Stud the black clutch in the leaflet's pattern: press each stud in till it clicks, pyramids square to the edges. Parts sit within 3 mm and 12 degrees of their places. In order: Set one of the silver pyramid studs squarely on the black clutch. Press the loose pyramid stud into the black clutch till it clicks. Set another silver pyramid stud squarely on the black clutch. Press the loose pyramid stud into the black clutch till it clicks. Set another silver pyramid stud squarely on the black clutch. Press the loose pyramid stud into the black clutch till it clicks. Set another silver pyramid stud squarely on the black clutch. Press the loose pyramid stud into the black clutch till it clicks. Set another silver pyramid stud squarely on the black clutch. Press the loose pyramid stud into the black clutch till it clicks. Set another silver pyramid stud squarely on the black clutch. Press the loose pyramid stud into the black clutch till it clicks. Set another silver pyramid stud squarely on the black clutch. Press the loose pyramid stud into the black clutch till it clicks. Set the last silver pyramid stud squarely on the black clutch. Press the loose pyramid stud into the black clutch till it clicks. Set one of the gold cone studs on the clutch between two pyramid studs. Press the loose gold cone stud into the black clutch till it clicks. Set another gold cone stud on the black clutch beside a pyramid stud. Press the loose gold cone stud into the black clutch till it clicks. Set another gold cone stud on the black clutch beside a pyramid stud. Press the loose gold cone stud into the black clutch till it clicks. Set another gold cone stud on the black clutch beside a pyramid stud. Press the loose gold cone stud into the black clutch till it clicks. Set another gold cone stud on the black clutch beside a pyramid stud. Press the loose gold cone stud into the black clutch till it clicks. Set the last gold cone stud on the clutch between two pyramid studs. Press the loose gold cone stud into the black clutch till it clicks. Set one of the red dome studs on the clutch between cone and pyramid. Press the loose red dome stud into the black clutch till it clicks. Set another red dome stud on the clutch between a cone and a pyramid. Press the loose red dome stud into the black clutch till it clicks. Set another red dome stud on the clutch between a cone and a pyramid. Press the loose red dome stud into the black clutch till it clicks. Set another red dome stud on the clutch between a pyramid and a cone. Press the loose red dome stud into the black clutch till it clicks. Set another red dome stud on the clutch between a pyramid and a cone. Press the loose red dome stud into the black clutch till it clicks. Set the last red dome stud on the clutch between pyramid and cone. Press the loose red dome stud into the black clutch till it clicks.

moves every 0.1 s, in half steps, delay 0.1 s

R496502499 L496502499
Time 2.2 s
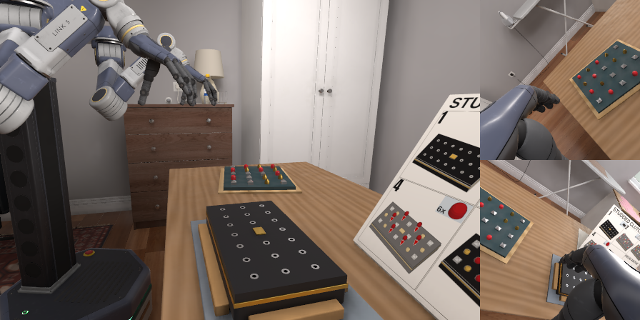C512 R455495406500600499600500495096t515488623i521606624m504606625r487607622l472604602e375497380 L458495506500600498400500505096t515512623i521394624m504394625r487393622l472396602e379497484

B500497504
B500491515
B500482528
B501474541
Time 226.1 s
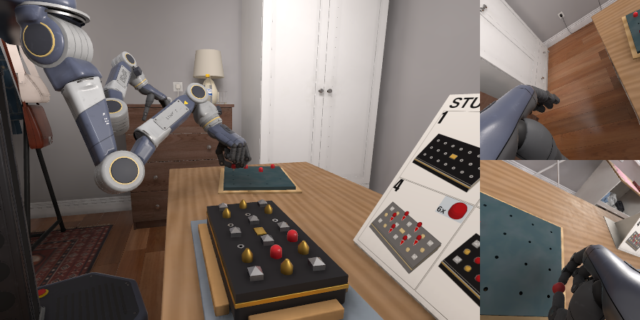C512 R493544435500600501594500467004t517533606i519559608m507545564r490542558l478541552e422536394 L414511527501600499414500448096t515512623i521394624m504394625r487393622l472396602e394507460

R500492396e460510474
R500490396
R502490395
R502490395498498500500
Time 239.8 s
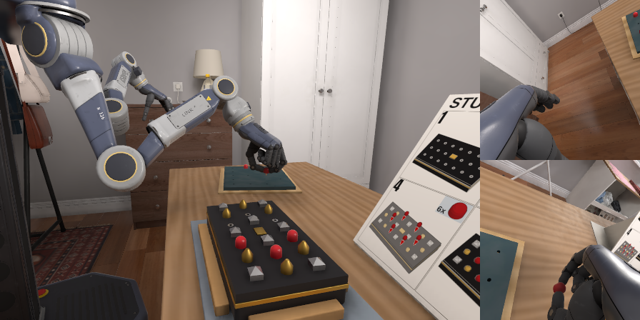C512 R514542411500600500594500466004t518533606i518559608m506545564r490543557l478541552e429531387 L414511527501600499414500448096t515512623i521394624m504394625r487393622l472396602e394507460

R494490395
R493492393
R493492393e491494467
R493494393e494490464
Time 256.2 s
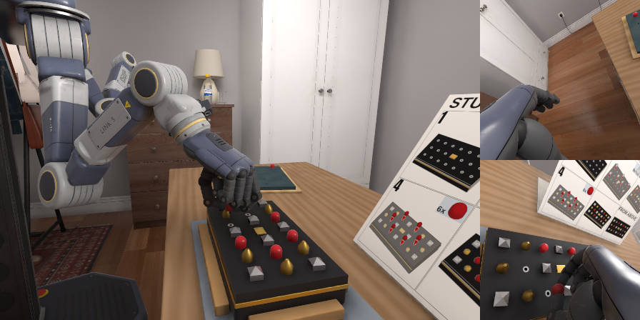C512 R493542352500600500594500466005t517530606i519556608m507544567r490541560l479540554e408537380 L414511527501600499414500448096t515512623i521394624m504394625r487393622l472396602e394507460

hold
hold
R498510498
R499520496
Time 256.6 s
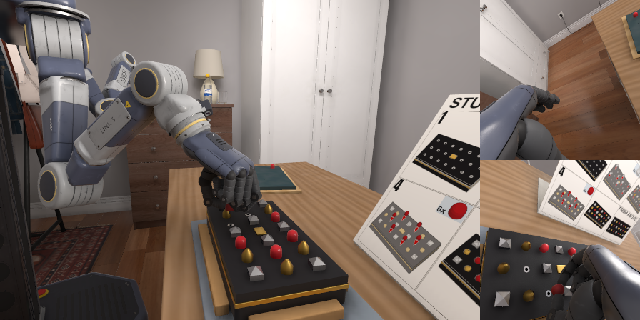C512 R493542352500600500594500466005t517530606i519556608m507544567r490541560l479540554e407537381 L414511527501600499414500448096t515512623i521394624m504394625r487393622l472396602e394507460

R498520498
R496516499
R496512501
R496510501
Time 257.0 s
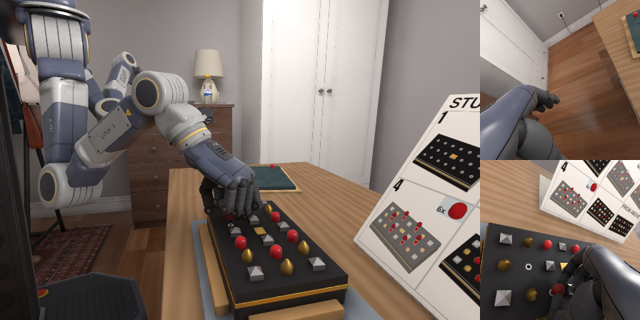C512 R493546352500600500594500466005t517530606i519556608m507544567r490541560l479540554e406538383 L414511527501600499414500448096t515512623i521394624m504394625r487393622l472396602e394507460

R498510500
R498508500
R496504501
R496502501
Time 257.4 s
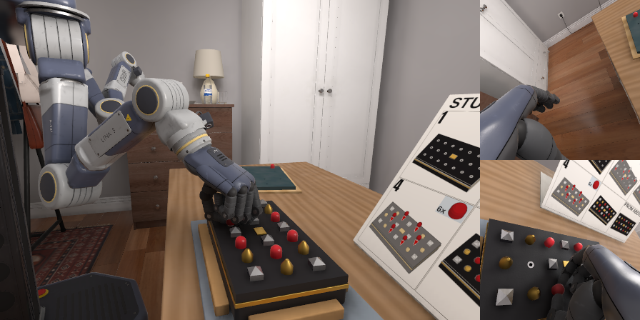C512 R493548352500600500594500466005t517530606i519556608m507544567r490541560l479540554e405538383 L414511527501600499414500448096t515512623i521394624m504394625r487393622l472396602e394507460

hold
hold
Ri500498499
Ri500499500
Rt500498500i500502500
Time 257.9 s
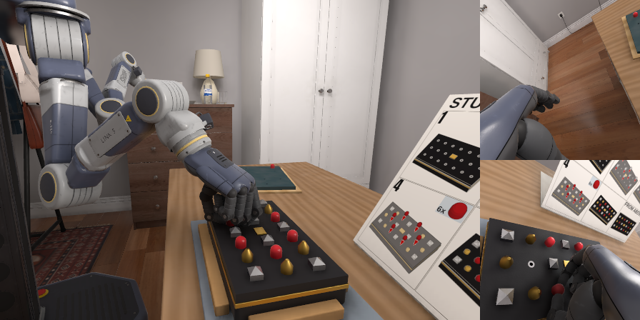C512 R493548352500600500594500466005t517530606i519556608m507544567r490541560l479540554e405538384 L414511527501600499414500448096t515512623i521394624m504394625r487393622l472396602e394507460

Rt500497500i500503500
Rt500496500i500504499
Ri500504500m500500501r500500501
Rt500501500i499505500m500500504r500500502l500500502
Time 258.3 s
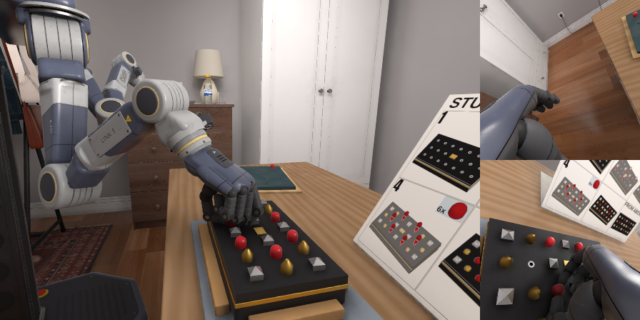C512 R493548352500600500594500466010t517527606i519560608m507544567r490541560l479540554e405538384 L414511527501600499414500448096t515512623i521394624m504394625r487393622l472396602e394507460

Rt500503500m500500505l500500503
R496492501m500500505r500500502
R495476503r500500502
R495474503m499500502l500500502
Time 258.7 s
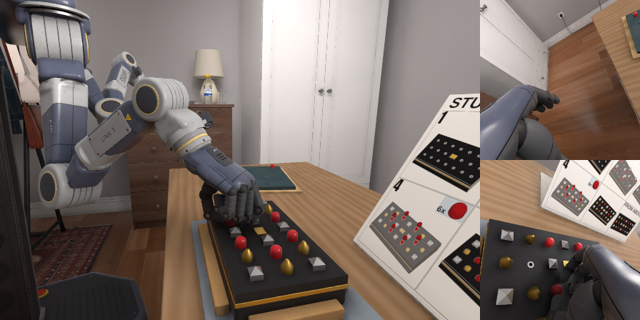C512 R493546352500600500594500466010t517529606i518564608m507543573r490541563l479540557e406538383 L414511527501600499414500448096t515512623i521394624m504394625r487393622l472396602e394507460

R497486503r499500502
hold
hold
Rr500499501l500499501
Rt500505501i500495500r500499502
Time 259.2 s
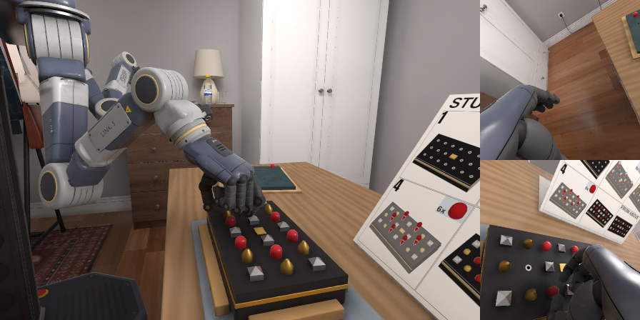C512 R493544352500600500594500466010t517529606i518564608m506543574r490541564l478540559e407537382 L414511527501600499414500448096t515512623i521394624m504394625r487393622l472396602e394507460

hold
Rt500504500i500495500l501500500
Rt500502500i501495500
Ri501495500
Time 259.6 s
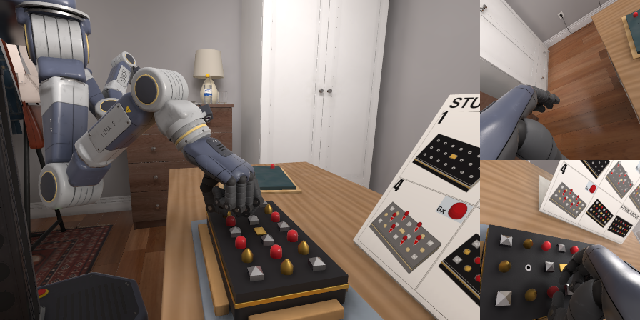C512 R493544352500600500594500466002t517534606i518559608m506543574r490540566l479539560e407537382 L414511527501600499414500448096t515512623i521394624m504394625r487393622l472396602e394507460

Rt500502500i501494500
Rt500502500i500494500
Rt500503500
Rt500503500i500497499
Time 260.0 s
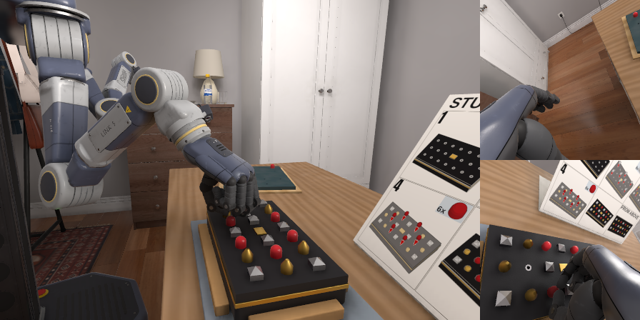C512 R493544352500600500594500466000t517536607i519553609m506543574r490540566l479539560e407537382 L414511527501600499414500448096t515512623i521394624m504394625r487393622l472396602e394507460

Rt500503500
R496504501t500504500
R496510501t500505500
R496520501t501502498i501497498
R496534501t502510493i503489493m500500498r500500498l500500498
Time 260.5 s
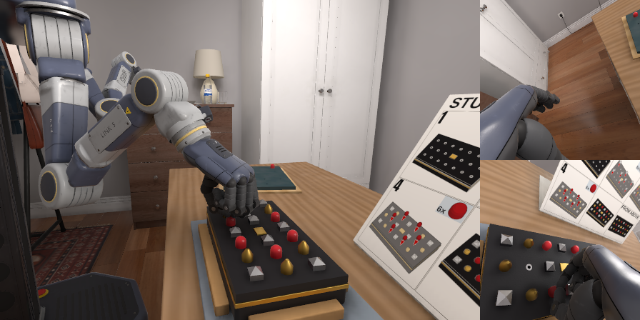C512 R493545352500600500594499466000t517541606i519552608m506543574r490540566l479539560e406538383 L414511527501600499414500448096t515512623i521394624m504394625r487393622l472396602e394507460

R496544501t503518488i504481487m500500497r500500497
R496550501t504523484i505478484l501500497
R496554501m500500497r500500497
Rt504523486i505479486m500500497r500500497l501501497
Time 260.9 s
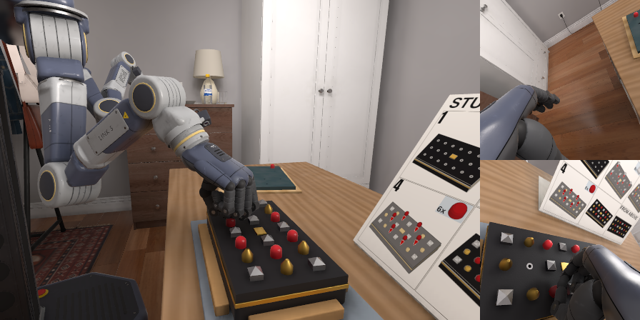C512 R493546352503600499594497466000t517540603i520551604m506543571r490540564l479539558e405538384 L413511527501600499414501448096t515512623i521394624m504394625r487393622l472396602e394507459

Rt500500504i500500504m500500504r500500503l500500503
hold
hold
R497522503t500489506i498515505
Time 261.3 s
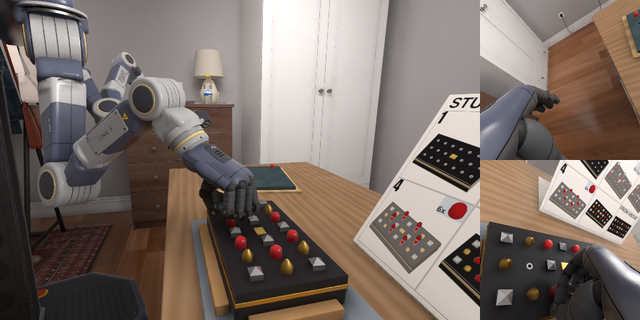C512 R493546352503600499594497466000t518539602i520551603m506543574r490540565l479539559e405538384 L413511527501600499414501448096t515512623i521394624m504394625r487393622l472396602e394507459

R497496503t500491503
R500484508t500487505i498514504
R498474521t500488504i498505500e514490481
R505476552500498498500t500495502
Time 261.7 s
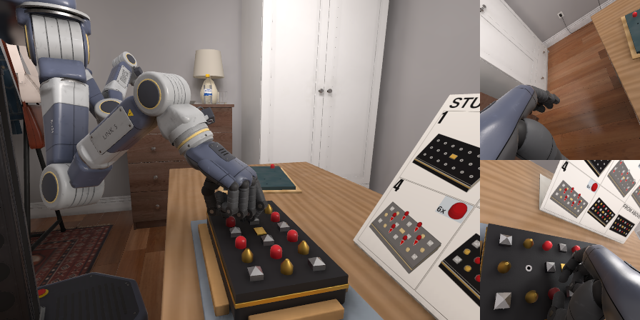C512 R494545352499600500594501466008t518531605i518565608m506543574r490540566l479539560e407538382 L415511526501600499414500449096t515512623i521394624m504394625r487393622l472396602e394507459

R513490579t499500500
R521500596500496500500t500502499
R524502603500496500500t500502499
R525502605500496500500
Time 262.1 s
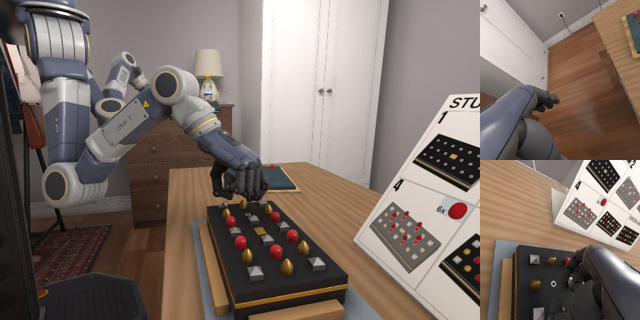C512 R498542371500600500595500468013t517527607i517566608m506543574r490540566l479539560e410537384 L414511527501600499414500448096t515512623i521394624m504394625r487393622l472396602e394507460

R522500604500496500500
R522502604500496498500
R523504606500496498500e547486498
R525506605500496500500
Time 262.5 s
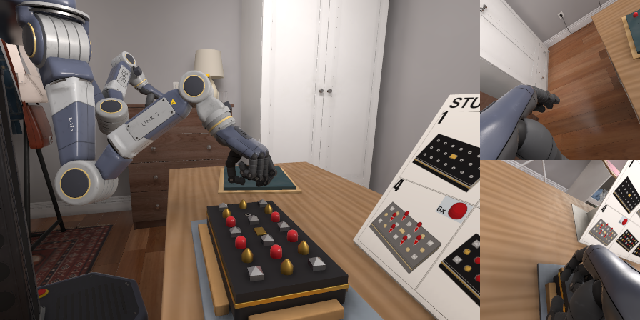C512 R503542391500600500595500470012t517528606i517566608m506543574r490540566l479539560e414537386 L414511527501600499414500448096t515512623i521394624m504394625r487393622l472396602e394507460

R524508601500496500500
R522508604502496500500
R522508604502496500500
R522508604500496500500
